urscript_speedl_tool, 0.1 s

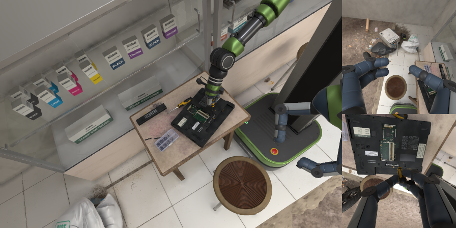R 58 798 479, 0 100 6, 53 -5 85, 0, tips 0 -7 144, 12 14 146, -12 6 146. L 148 373 95, -65 64 -40, -52 -1 85, 38, tips 0 28 129, 12 -27 130, -12 -27 130. Camera 1608, -16 87 46, 98 18 0

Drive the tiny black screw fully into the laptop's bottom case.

speedl(in_tool([0.000, 0.000, 0.000, -0.03, 0.02, 0.20]), a=5) # right
rq_move(255) # right
set_thumb([0.000, 0.000, 0.000]) # right
set_index([0.000, 0.000, 0.000]) # right
set_middle([0.000, 0.000, 0.000]) # right
speedl(in_tool([0.000, 0.000, 0.000, 0.00, 0.00, 0.00]), a=5) # left
rq_move(180) # left
set_thumb([0.000, 0.000, 0.000]) # left
set_index([0.000, 0.000, 0.000]) # left
set_middle([0.000, 0.000, 0.000]) # left
